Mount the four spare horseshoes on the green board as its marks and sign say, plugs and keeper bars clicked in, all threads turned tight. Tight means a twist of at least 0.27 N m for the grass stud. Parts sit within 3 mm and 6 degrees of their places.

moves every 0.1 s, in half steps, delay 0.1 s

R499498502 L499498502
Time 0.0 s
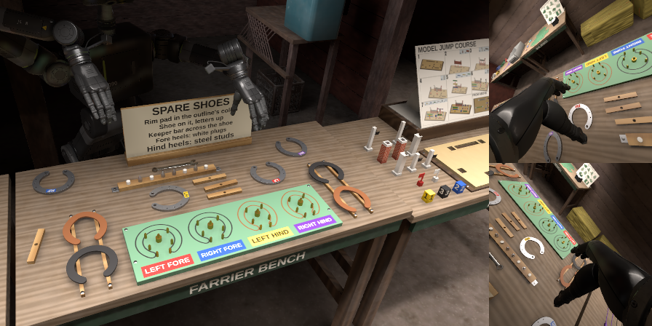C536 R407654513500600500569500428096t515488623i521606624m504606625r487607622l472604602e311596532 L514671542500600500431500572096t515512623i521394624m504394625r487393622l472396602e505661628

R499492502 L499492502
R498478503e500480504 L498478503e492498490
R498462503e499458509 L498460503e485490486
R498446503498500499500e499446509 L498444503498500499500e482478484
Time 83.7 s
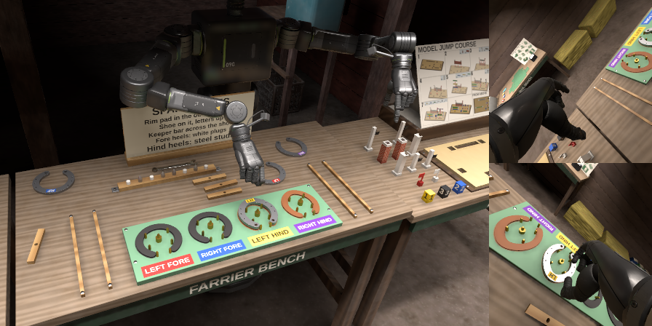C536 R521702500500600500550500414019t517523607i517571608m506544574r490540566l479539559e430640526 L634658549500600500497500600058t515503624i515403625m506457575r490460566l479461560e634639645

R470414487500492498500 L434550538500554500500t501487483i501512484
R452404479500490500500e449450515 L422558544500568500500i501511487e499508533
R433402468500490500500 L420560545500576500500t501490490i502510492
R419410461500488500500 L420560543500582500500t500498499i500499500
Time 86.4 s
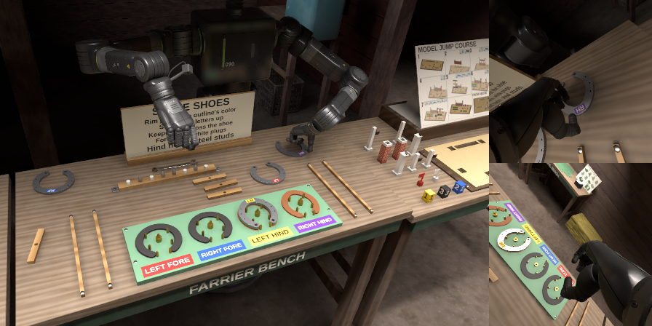C536 R470657475500600500570500428019t517523607i517571608m506544574r490540566l479539559e397625543 L574723583500600500561500421019t517477606i517429607m506456575r490460566l479461560e622669627

R503496503
R502496502
hold
hold
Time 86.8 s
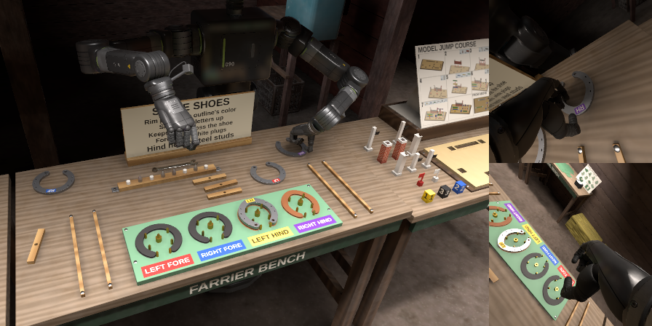C536 R471657475500600500570500428019t517523607i517571608m506544574r490540566l479539559e397625543 L574723583500600500561500421019t517477606i517429607m506456575r490460566l479461560e622668627

L503508505
L505520505500498500500
L506530508
L507530506
L505530505
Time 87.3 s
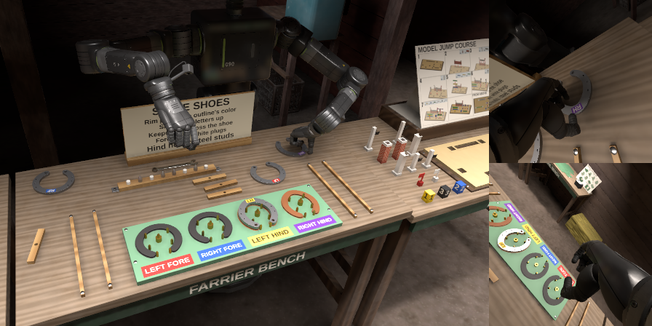C536 R471657475500600500570500428019t517523607i517571608m506544574r490540566l479539559e397625543 L574726583500600500562500422019t517477606i517429607m506456575r490460566l479461560e622670628

L502526502498498502500
L500520502e500500500
L502514502
L502506502
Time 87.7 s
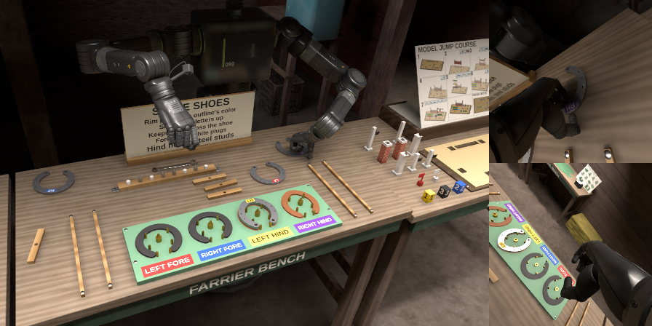C536 R471657475500600500569500428019t517523607i517571608m506544574r490540566l479539559e397625543 L575732583500600500563500422019t517477606i517429607m506456575r490460566l479461560e621671629

hold
hold
Lt501495500i501504500
hold
Li500504500
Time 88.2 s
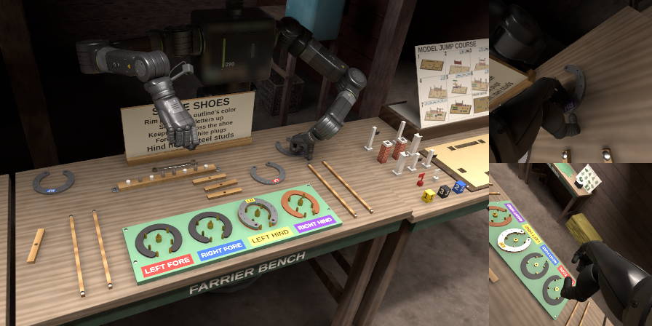C536 R471657475500600500569500428019t517523607i517571608m506544574r490540566l479539559e397625543 L575733583500600500563500422017t517476606i517430607m506456575r490460566l479461560e621671628

Li500504500
Lt500499500i500504500
Lt500498500i500504500
Lt500497500i500504500
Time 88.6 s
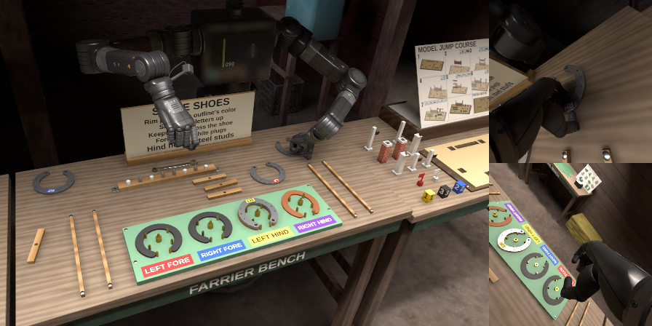C536 R471657475500600500569500428019t517523607i517571608m506544574r490540566l479539559e397625543 L575733584500600500563500422010t517471606i518436607m506456575r490460566l479461560e621671628

Lt500501500i500501500
Lt501492496i502509496m500500498r500500499l500500498
Lt502482491i504517490m500500497r500500497l501500497
Lt503475486i505522485m500500497
Lm500500497r500500497l501499497
Lt503474485i505524484m500500497r500500497
